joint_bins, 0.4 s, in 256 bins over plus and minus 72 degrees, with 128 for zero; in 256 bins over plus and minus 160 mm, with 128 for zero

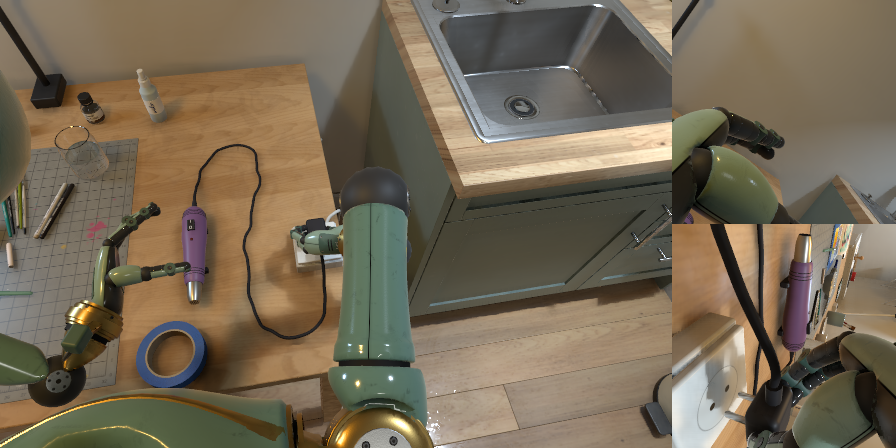R joints 102 11 -15 92 -64 65 -47, 473 -196 832, 76 -1 -65, 1 100 0, 30, tips 12 18 104, 17 61 105, 3 62 105. L joints 95 32 38 138 -43 90 28, 381 17 1017, 42 -91 -2, -90 -41 -11, 81, tips 13 10 103, 18 -89 104, 3 -89 105. Torso joints 693. Camera 50 -142 1517, 53 -11 -84, -17 -98 2

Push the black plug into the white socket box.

123 129 129 124 128 129 128 50 128 128 128 128 128 128 128 128 128 128 128 128 128 128 128 128 255 128 128 128 128 128 128 128 128 128 128
